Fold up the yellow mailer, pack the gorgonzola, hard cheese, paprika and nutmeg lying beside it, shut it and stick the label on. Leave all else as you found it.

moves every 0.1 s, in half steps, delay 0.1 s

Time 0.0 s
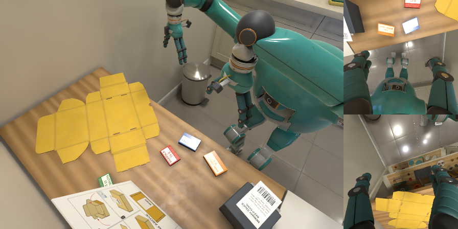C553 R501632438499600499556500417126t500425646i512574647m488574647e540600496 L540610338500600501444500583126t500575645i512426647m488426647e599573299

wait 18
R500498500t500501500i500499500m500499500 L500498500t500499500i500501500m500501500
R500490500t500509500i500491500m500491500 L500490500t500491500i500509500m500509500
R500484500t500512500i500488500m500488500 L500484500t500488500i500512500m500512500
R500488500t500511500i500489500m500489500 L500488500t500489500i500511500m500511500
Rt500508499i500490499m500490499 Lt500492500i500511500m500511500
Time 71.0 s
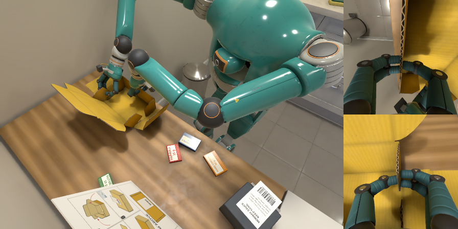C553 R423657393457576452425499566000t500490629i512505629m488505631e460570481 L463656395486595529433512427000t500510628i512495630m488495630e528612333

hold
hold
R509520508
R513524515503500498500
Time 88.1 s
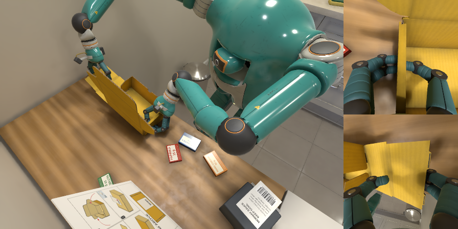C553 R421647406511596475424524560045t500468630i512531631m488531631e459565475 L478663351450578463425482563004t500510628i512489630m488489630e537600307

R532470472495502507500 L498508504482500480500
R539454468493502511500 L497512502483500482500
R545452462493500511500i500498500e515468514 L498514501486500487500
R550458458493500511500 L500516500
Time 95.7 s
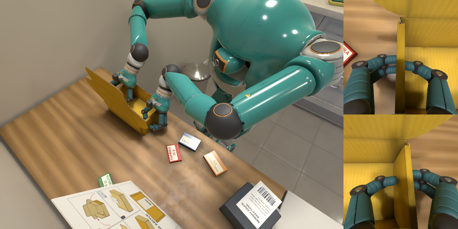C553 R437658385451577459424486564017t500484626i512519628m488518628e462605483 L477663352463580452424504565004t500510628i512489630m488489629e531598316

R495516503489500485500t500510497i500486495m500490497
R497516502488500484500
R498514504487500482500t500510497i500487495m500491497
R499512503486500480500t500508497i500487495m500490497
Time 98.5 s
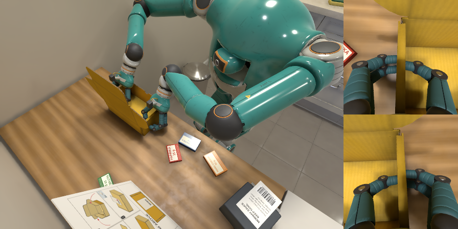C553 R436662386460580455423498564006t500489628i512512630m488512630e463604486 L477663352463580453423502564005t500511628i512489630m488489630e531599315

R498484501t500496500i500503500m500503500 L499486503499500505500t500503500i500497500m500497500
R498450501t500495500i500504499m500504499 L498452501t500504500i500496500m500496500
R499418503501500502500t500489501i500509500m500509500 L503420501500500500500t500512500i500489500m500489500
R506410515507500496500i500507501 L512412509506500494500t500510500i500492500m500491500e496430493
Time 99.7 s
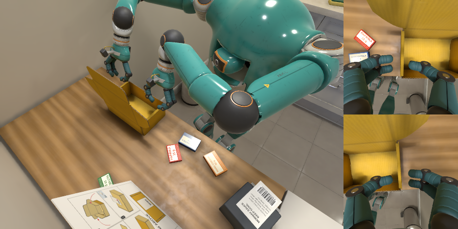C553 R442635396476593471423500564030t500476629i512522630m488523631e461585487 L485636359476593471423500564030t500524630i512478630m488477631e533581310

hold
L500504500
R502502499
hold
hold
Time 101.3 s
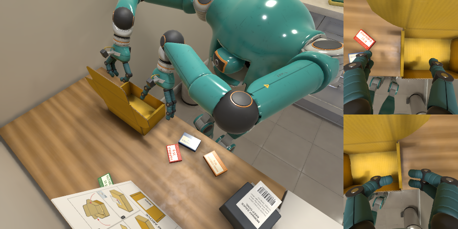C553 R442636395476593471423500564030t500476629i512522630m488523631e461585487 L485637359476593471423500564126t500573646i512430648m488430648e533582310

R491488496500520493500t500499500i500502501m500501500 L546496476515494489500t500492500i500508500m500508500
R483476491501542486500 L591494450529488479500t500488500i500512500m500512500
R483470487502550483500 L602512428538486474500t500489500i500511500m500511500
R482470489503550485500i500501500 L596536417540486470500t500491499i500504499m500504499
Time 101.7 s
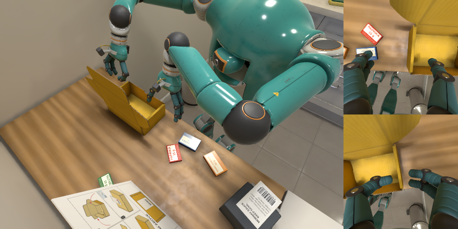C553 R440633395477594475434504575031t500475629i512523631m488523631e460585483 L495636354484597480420499560116t500568646i512435647m488435647e540583301

R482472492503550485500 L590554416529490479500i500504499m500504499
R482472492503550485500 L582558425513494490500t500502500i500501500m500501500
R481472490503550485500 L550538455t500496502i500509501m500509501
R481472490503550485500 L517512486t500499500i500501500m500501500
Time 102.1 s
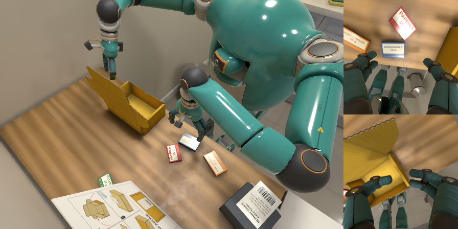C553 R436627393481597485468509594032t500475629i512524631m488524631e457585475 L515646337499600500416499554102t500560646i512441646m488441646e565592282

R480472493503550485500 Lt500493501i500506501m500507501
R480472493503548485500 Lt500500499i500498500m500498500
R481472490503548485500 Lt500501499
R481472490503550485500e496474470 Li500497499
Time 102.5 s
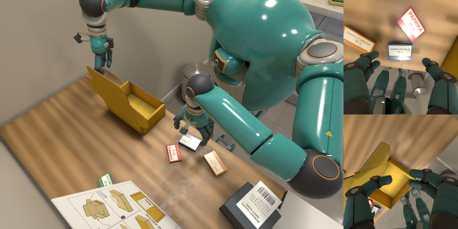C553 R432620391489599492507509599032t500475629i512524631m488524631e455583466 L517648336500600500416500554094t500556647i512445647m488446647e567592281

R480472493503550485500e498464473
R480472493501550486500e499464475
R482472492500550484500e500468477
R482474492501546486500e501470474
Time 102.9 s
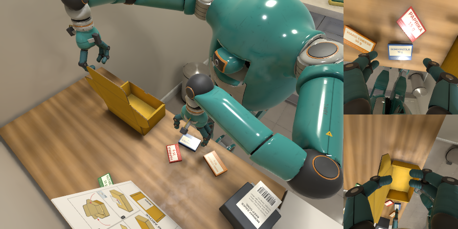C553 R428614389499600496544504590032t500475629i512524631m488524631e454576459 L517648336500600500416500554098t500558646i512443647m488443647e567592281

R488482495502528492500e502480483
hold
hold
hold
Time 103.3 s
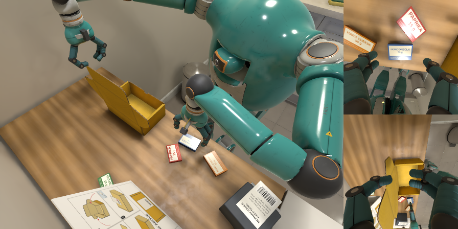C553 R426610388506600496563499578032t500475629i512524631m488524631e454572456 L517648336500600500416500554099t500559646i512442646m488443647e567592281

hold
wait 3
L500498500
hold
hold
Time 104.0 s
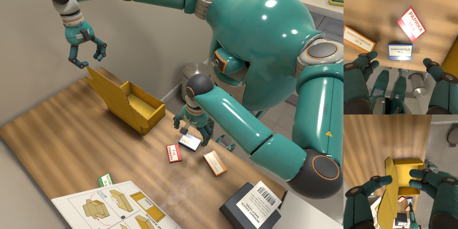C553 R426610388505600496563500578032t500475629i512524631m488524631e454572456 L517648336500600500416500554099t500559646i512442646m488443647e567592281

hold
L501528502t500499500i500501500
L503554501
L503562501m500500499
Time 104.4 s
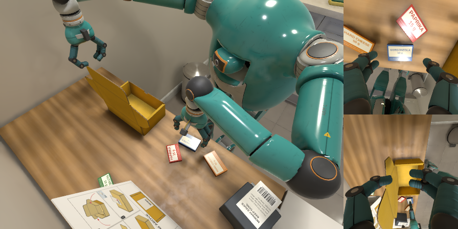C553 R426610389505600496563500578032t500475629i512524631m488524631e454572456 L517652336500600500416500554098t500558646i512443646m488443647e567593281

L501554502t500496500i500505500m500503499
L501542502t500488500i500513500m500511500
L500530500t500489500i500513500m500512500
L500518500t500492500i500513500m500513500
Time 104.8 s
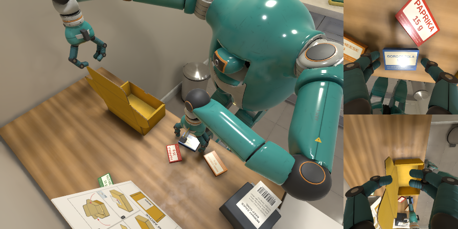C553 R426610388505600496563500578032t500475629i512524631m488524631e454572456 L518662336500600500416500554084t500551646i512451646m488449647e568600282

Lt500496500i500505500m500505500
Lt500496500i500506501m500506501
Lt500502500m500506501
Lt500507500i500501501
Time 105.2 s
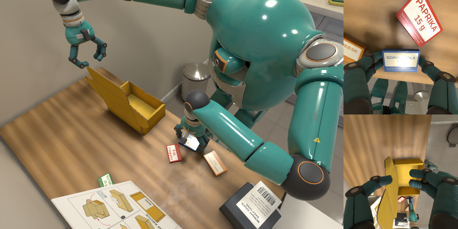C553 R426610389505600496563500578032t500475629i512524631m488524631e454572456 L518663336501600499416501554075t500546646i512455646m488453646e568601282

Lm500505500
Lm500505500
hold
Li500501500m500505500
Lt500492500i500504500m500504500
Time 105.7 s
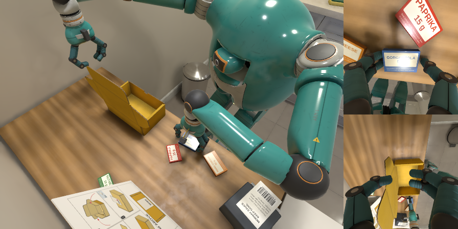C553 R426610389505600496563500578032t500475629i512524631m488524631e454572456 L518663336501600499416501554081t500553646i512455647m488455646e568601282

Lt500486500i500508500m500508500
Lt500482499i500512500m500511500
L498498501m500511500
L498454501t500487498i500513499m500513499e499468494
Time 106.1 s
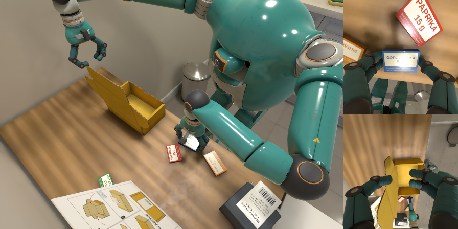C553 R426610388505600496563500578032t500475629i512524631m488524631e454572456 L518663336501600499416501554071t500544646i512456646m488457646e568601282

L497406502501502502500i500513499m500513499
L488388511500504500500
L473400525502504499500t500486499i500512499
L445434548502504499500
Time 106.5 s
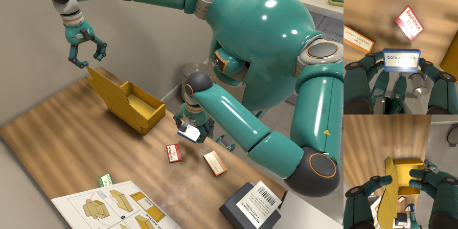C553 R426610388505600496563500578032t500475629i512524631m488524631e454572456 L514642339500600500417500556070t500545645i512458647m488458647e563589283

L421472568500506500500
L410492577
L408496576500504500500
L408498573500506500500
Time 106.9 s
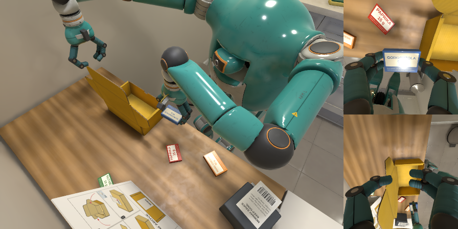C553 R426610388505600496563500578032t500475629i512524631m488524631e454572456 L498638352500600500419500558070t500545645i512458647m488458647e547588293

L407500572
L406500573499504503500
L407504572499506503500
L411520565
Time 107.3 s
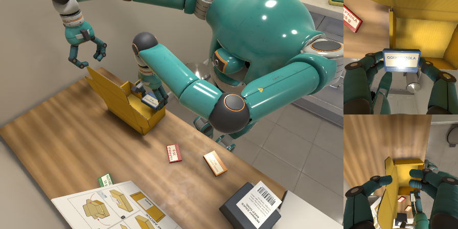C553 R426610388505600496563500578032t500475629i512524631m488524631e454572456 L475638370501600500421501562070t500545645i512458647m488458647e528586319

L421540555501502502500
L450570526
L478590501
L494582494
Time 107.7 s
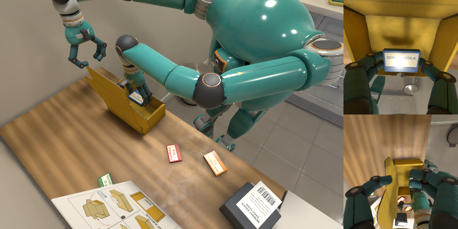C553 R426610389505600496563500578032t500475629i512524631m488524631e454572456 L464649378501600500422501562070t500545645i512458647m488458647e523589333

L498556497
L500540500
L500528500
L500516500
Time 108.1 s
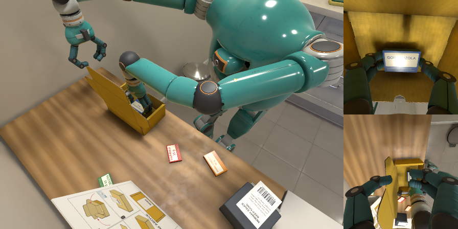C553 R426610389505600496563500578032t500475629i512524631m488524631e454572456 L464662377500600500422500562070t500545645i512458647m488458647e524597334

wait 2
Lt500489499i500508499m500509499
Lt500496500i500503500m500503500
Lt500501500i500499500m500499500
Lt500502500i500498500m500498500
Lt500503500i500497500m500497500
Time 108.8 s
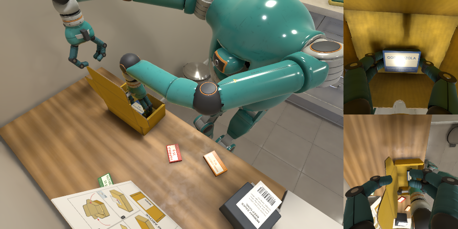C553 R426610388505600496563500578032t500475629i512524631m488524631e454572456 L464662377500600500422500562073t500547645i512456647m488457647e524597334

Lt500504500i500496500m500496500
Lt500508500i500491500m500490500
Lt500506500
hold
